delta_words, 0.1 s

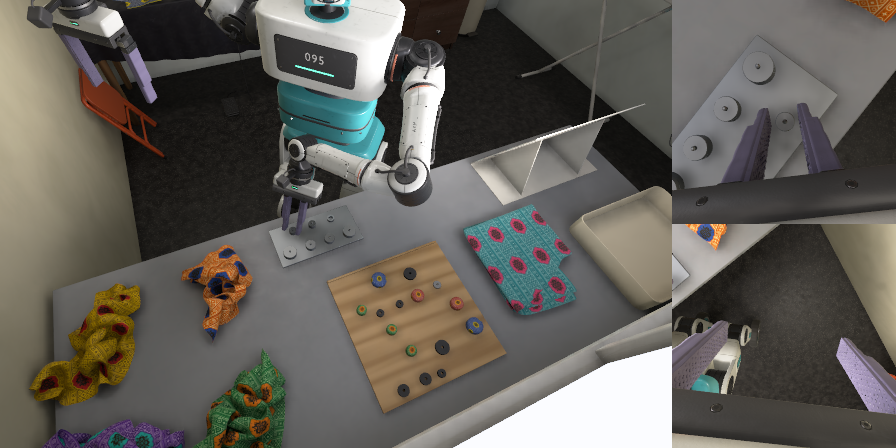R -442 530 661, 0 100 0, -94 0 34, 128. L -89 916 543, -14 91 -38, -93 0 36, 32. Base. Camera 954, 4 85 52, 100 -5 0

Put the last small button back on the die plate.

L right 5 up 25 near 2 B500500500
